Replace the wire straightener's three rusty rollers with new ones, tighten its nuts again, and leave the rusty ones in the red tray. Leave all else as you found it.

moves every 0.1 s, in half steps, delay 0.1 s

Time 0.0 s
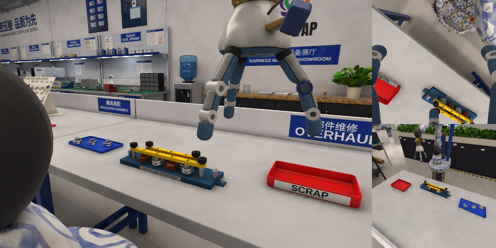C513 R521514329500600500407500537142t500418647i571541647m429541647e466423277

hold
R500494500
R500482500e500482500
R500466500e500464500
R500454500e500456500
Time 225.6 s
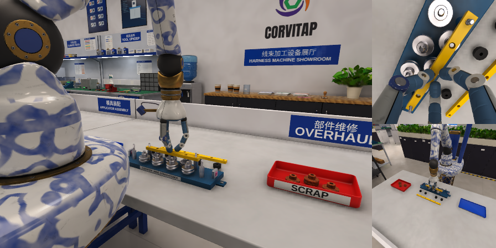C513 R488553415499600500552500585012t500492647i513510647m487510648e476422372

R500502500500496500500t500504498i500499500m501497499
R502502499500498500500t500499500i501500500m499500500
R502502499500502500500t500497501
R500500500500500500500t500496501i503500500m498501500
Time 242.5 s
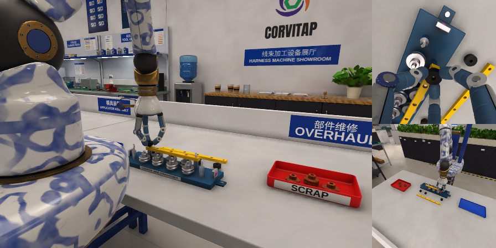C513 R469551426500600500566500575019t500482646i515509646m486509646e466422379

R499498498500618500500
R499498498500620500500
R499498498500620500500
R499498498500618500500i483488489m517485488
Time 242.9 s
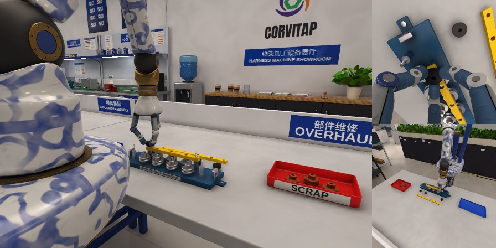C513 R469551426499600500600501495019t500482646i515509646m486509646e459421381

R497498499500620500500
R498498501500618500500
R498498501500618500500
R498498501500618500500
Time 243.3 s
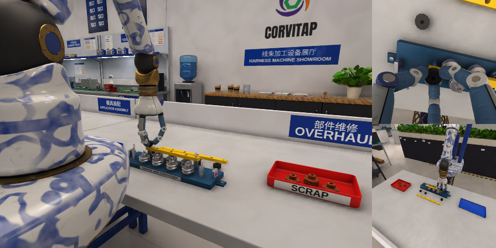C513 R469551426499600500558501419019t500482646i515508646m485509646e451422383

R498498501500620500500e468506509
R498498501500610500500
R501498502500568500500
hold
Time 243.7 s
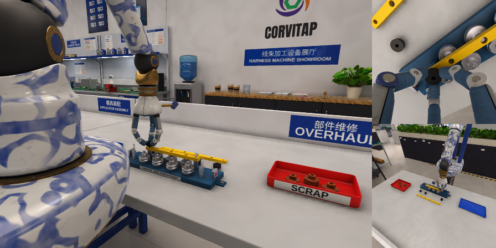C513 R468552426499600500480500402019t500482646i515508646m485509646e444423385

R501498502499504498500
hold
R501498502500498500500m516484488
hold
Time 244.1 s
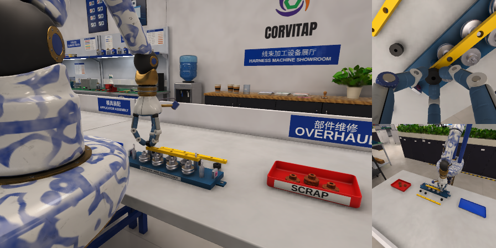C513 R468552426499600500474500403019t500482646i515508646m485509646e442423386

hold
R501498502500494500500t500512495i487491493m513489492
R501498502500492500500t500504499i496497498m505496498
R501498502500490500500t500499500i501500500m500501500
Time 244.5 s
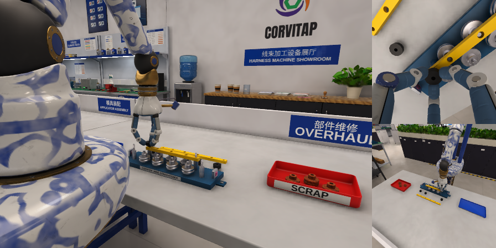C513 R468552426499600500476500403019t500482646i515509646m485509646e443423386

R500498500500480500500t500499500i501500500m499501500
R500500500500442500500t500498499i502500499m499501499
R500500500500402500500t500498499i502500499m498501499
R500500500500384500500t500497500
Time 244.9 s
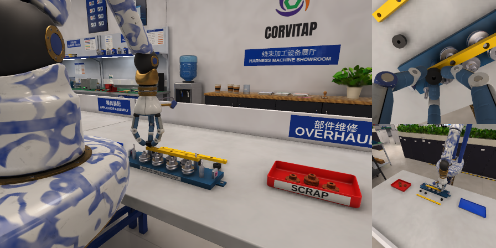C513 R468551426499600500507500400024t500480646i517510646m483510646e445423385

R500500500500380500500t500498500
R500500500500380500500t500499500i501501500
R500500500500382500500m499500500
R500498500500382500500i501501500
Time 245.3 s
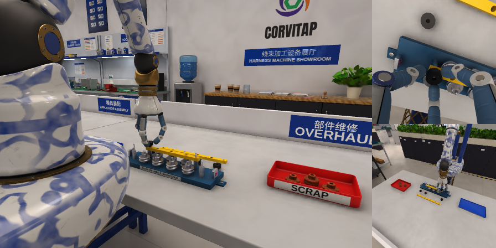C513 R468551426499600500582500443027t500477646i518511646m482511646e452422383

R500498500500382500500t500500501i501501501m498501501e541498486
R502500499500382500500t500499501i501501501
R502500499501382502500
R500500500501384502500i501500500
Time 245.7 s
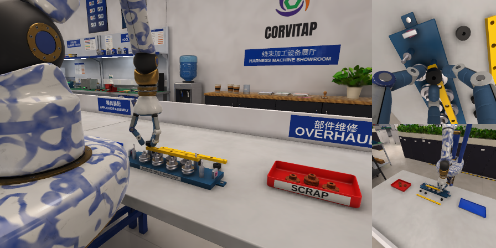C513 R469551426500600500596500528030t500477647i520512646m480511647e460422381

R500500500500384500500
R500500500500382500500
R500500500500382500500
R499500498500382500500
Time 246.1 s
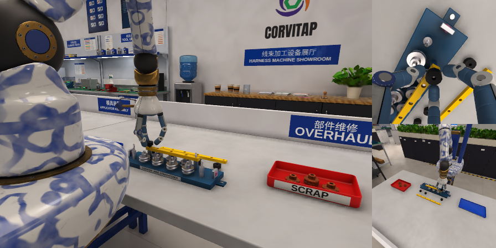C513 R469551426500600501539500592030t500477647i520512646m480512647e467422378

R499500498500382500500
R500498500500384500500
R500498500500384500500
R500500500500382500500e545516488
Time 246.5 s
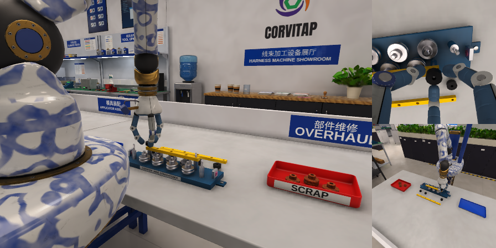C513 R469551426500600501453499588030t500477647i520512646m480512647e475424376

R500500500499380498500
R502500499500382500500
R500500500500382500500
R500500500500384500500
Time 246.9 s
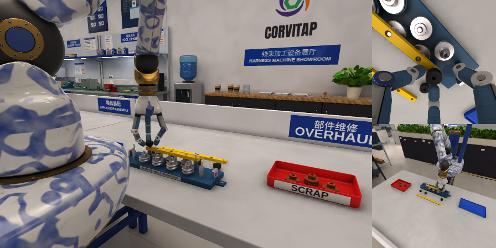C513 R469551426500600500402500519030t500477647i520512646m480512647e484427373

R500500500500382500500
R500500500500382500500e544528486
R500500500500382500500
R500500500500382500500
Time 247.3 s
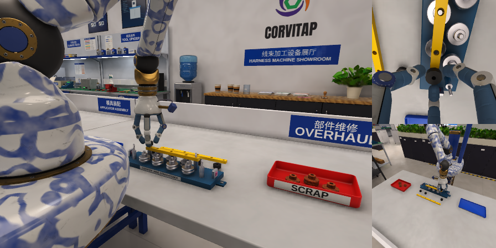C513 R469551426500600500424500435030t500477647i520512646m480512647e493433371

R499500498500380500500
R501500497500382500500
R500500500500390500500
R500500500500432500500
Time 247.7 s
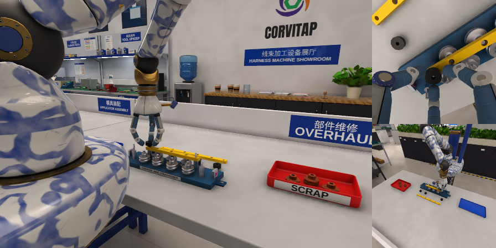C513 R469551426500600500501500400030t500477647i520512646m480512647e500439369

R500500500500474500500
hold
R500500500
Rt500503500i498499500m503498500
R500500500500498500500t500505500i496498500m504497500
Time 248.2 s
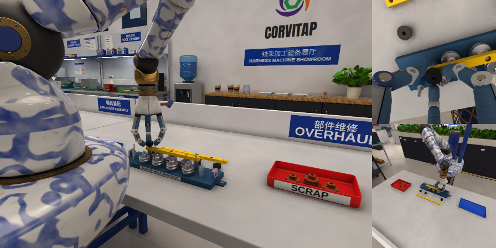C513 R469551426500600500522500403030t500477647i520512646m480512647e502441368

Rt500505500m505497500
Rt500505500i496498500m505497500
R500500500500504500500t500500499i496498500m505497500e506504498
R500500500500506500500t500502499i499500500m502499499
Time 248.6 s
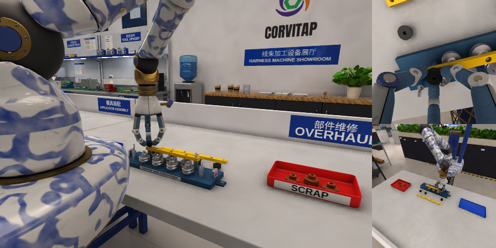C513 R469551426500600500523500403022t500481647i517510647m484509647e502441368

R502500499500514500500t500508497i492496496m509495495
R500500500500554500500t500515494i485492491m516491490
R500500500500596500500t500518492i480489488m521488487
R502500499500614500500
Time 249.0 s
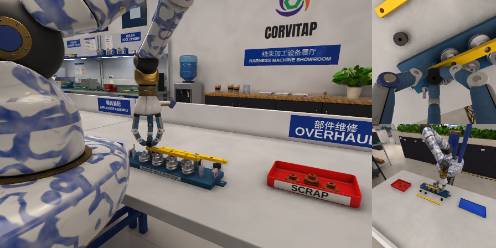C513 R469551426500600500494500400019t500482647i516509646m485509646e502440369

R501500497500620500500
R501500497500620500500m519488488e465472508
R499500498500620500500
R499498498500620500500
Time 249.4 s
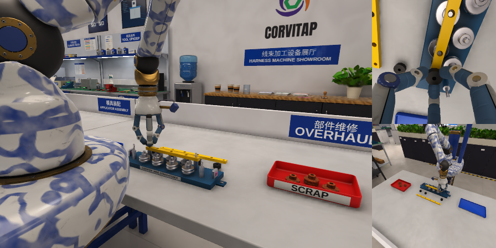C513 R469551426500600501419500442019t500482647i515509646m485509646e494434371

R499498498500618500500
R499500498498620501500
R499500498498620501500
R499498498500620500500e464484511
